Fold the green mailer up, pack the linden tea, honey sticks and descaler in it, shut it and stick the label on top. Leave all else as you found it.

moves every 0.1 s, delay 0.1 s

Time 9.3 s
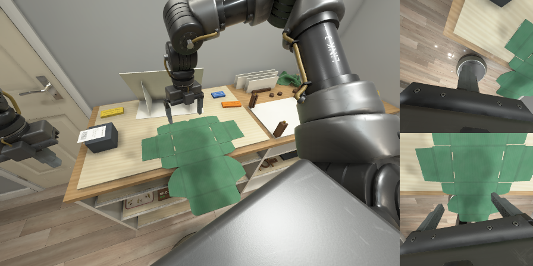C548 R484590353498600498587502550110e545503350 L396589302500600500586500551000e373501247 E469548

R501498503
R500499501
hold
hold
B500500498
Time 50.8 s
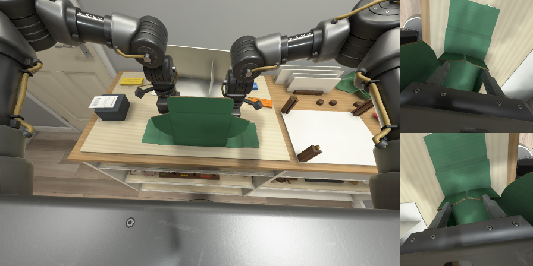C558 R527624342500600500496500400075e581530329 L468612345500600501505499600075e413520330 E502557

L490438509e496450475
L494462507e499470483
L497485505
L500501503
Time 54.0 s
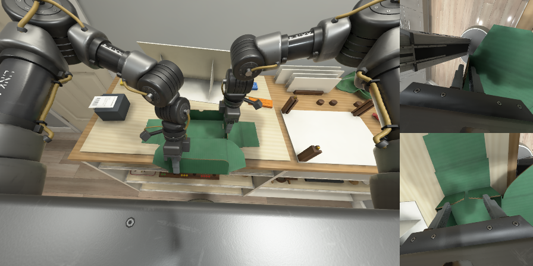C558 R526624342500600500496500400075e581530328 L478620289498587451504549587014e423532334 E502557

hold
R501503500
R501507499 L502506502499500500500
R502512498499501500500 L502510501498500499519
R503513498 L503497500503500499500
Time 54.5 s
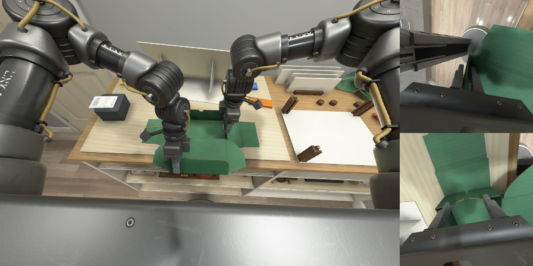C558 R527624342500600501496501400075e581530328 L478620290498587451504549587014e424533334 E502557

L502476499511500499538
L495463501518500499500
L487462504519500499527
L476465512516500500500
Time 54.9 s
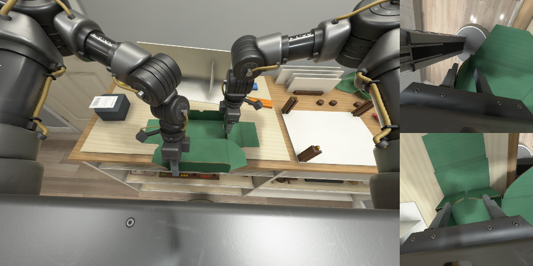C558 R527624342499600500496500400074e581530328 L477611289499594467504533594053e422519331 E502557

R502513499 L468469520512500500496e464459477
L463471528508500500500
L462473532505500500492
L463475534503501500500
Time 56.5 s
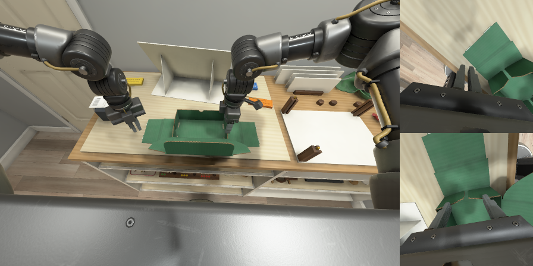C558 R527624342500600500495500400074e581530328 L434620332500600496590502544008e382524317 E502557

L483539528504537496500e492524500
L488528520503526497500
L494514510502512499500
hold
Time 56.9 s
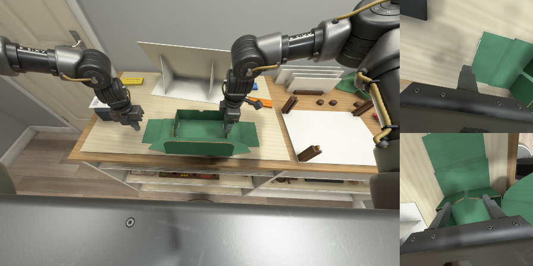C558 R527624342500600500495500400074e581530328 L427634342504600499600496499000e379533317 E502557

hold
hold
hold
L501501501
L502500501
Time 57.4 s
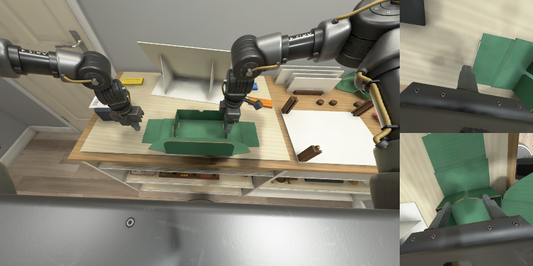C558 R527624342500600500495500400074e581530328 L427634342504600500600496496000e378533317 E502557

hold
hold
hold
L501512501
R501513500 L501522500e499519503
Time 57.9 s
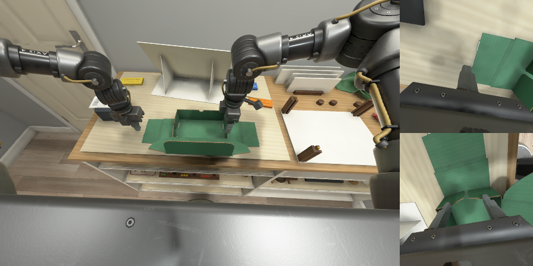C558 R527624342500600500495500400074e581530328 L427634342504600500600496496000e379533318 E502557

L501522500e499521503
L501514501e498516501
L504507501
L507503501
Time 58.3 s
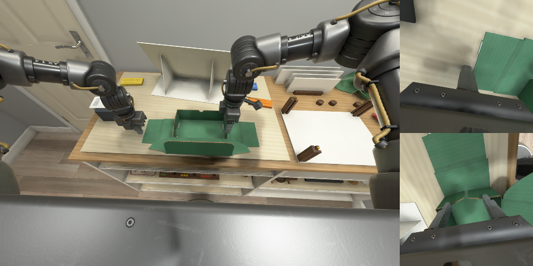C558 R527624342500600500495500400074e581531329 L427642342504600500600496496000e379540319 E502557

L511503501
L512502501
L510496501499500498500
L508490502
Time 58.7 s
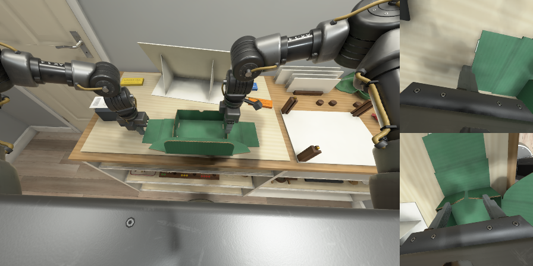C558 R527624342500600500495500400074e581531329 L430642342503600500600497496000e381541320 E502557

L509485502500500497500
L512483502500500496500
L517480501500500495500
L522478501500500495500
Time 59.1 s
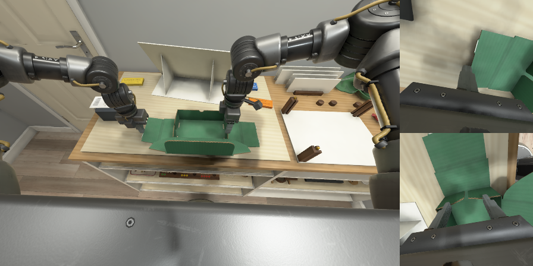C558 R527624342500600500495500400074e581531329 L431636342505600500600495497000e380537319 E502557

L528479501500501495500
L533483501499501494500
L537489501499501494500
L537497501500500494500
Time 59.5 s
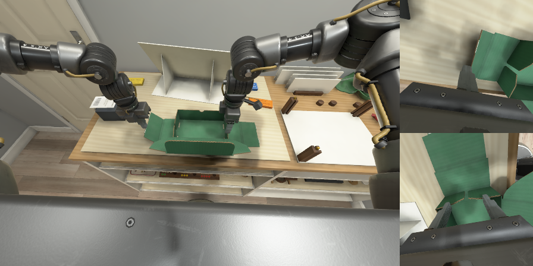C558 R527625342500600500495500400074e581531329 L440626342511599499599489497000e383533321 E502557

L531507501500500493500e508506506
L521512501500500492500
L508520501
L498526502500500497500
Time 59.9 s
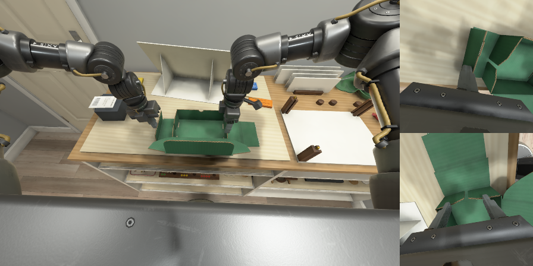C558 R526624342499600500495500400074e581530329 L449627341518598500598482497000e385534322 E502557

L493529502500500500500
L492527502500500504500
L495522501500500510500
L498517502500500515500
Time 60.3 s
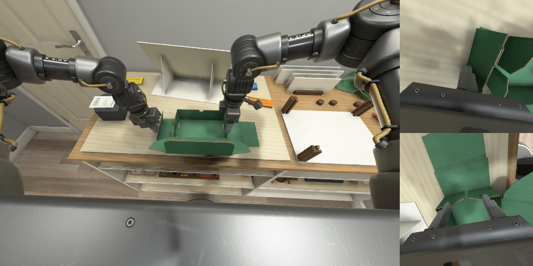C558 R527624342500600500495500400074e581530329 L448637341518598500598482497000e384541323 E502557

L503510502500500512500
L506502502
L506495501498501501500
L506488501496501500510
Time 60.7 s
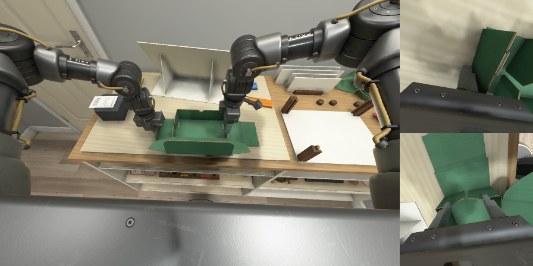C558 R526624342500600500495500400074e581530329 L447641341504600500600496497000e394542328 E502557

L507483501495500500507
L508481501495500500526
L510478501494500499500e508484501
L508477502493500499540e507482500
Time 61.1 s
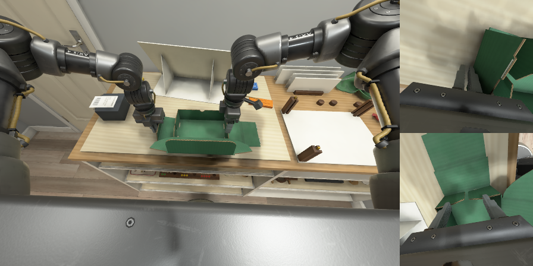C558 R527624342500600500495500400074e581530329 L448636341503600494600497497009e396538328 E502557

L507476502493500500500
L506475502493500500540
L509476502493500500540
L513478501493500500536
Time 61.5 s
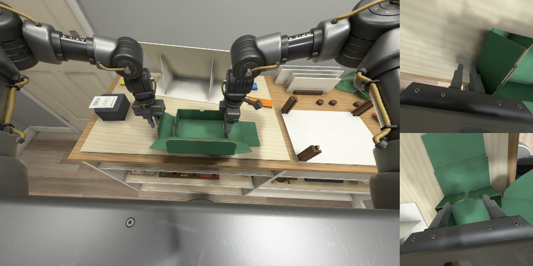C558 R527624342500600500495500400074e581530329 L450625341503599484600496497031e399530328 E502557

L519482501494500500500
L522485501495500500500
L524490501495500500500
L525494501495500500500
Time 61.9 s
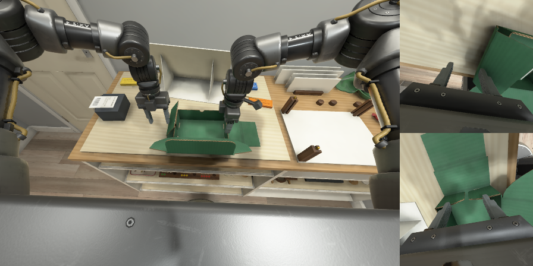C558 R527624342500600500495500400074e581530329 L456618341503597477600496497060e405527330 E502557

L525499501496500501500
L524504501497501503500
L522511501498501503497
L519518502498501502491
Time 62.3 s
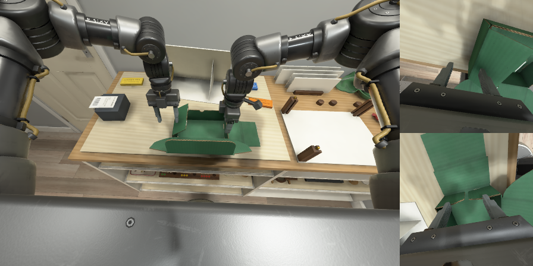C558 R527624342500600500495500400074e581530329 L467617340500596471600499497060e418528333 E502557

L514524502497500501500
L511527502494500501487
L508529501491500500500
L504530501487500501486
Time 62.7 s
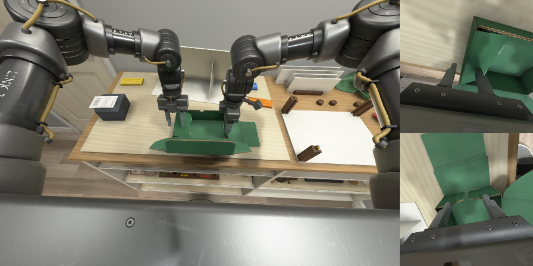C558 R527624342500600500495500400074e581530329 L472625340499594467600500496043e425534335 E502557

L500526501484501502500
L498520501483502504483e547517501
L493511500487503506500e543508498
L492506499490505506500e538502497
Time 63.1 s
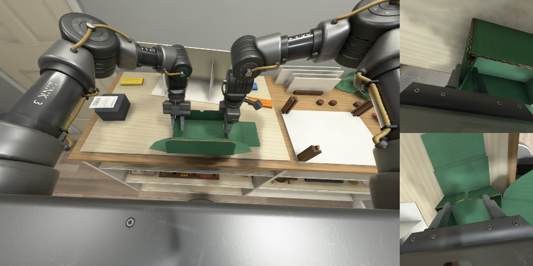C558 R527624342500600500495500400074e581531329 L473634340497586448600501496019e438542337 E502557

L493503499494504506500
L495503499
L496507499499501502497
L496512499498501502500
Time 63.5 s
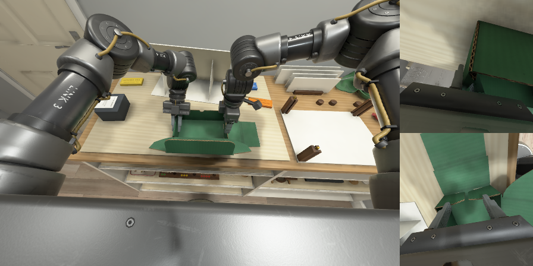C558 R526624342499600500495500400074e580530329 L470634340491581442600505492015e446542335 E502557

L496515500
L496516500
L497518500
L497519499
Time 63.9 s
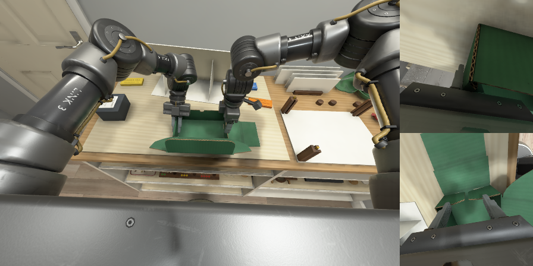C558 R526624343499600500495500400074e581531330 L470637341491581443600506492014e447545336 E502557

L497517499
hold
hold
hold
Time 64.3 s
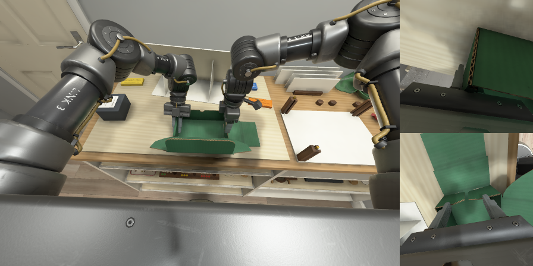C558 R527624343499600500495500400074e581531330 L471638342491583445600506492014e446545337 E502557

L495506497494501501511
L494498497495501502519
L494489498498501502500
L496482500503501502509
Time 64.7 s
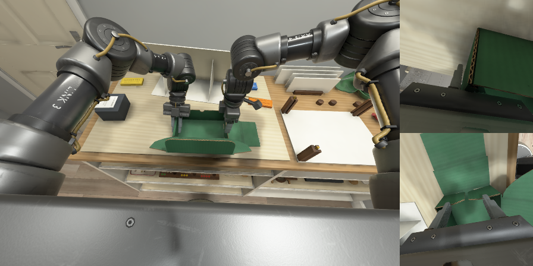C558 R526624342499600500495500400074e581530329 L470637341491583445599506492025e444544336 E502557

L499475503509500502500e484469498
L501473505513501502500e480467497
L502472506516501502500e480466495
L503474507517501502487
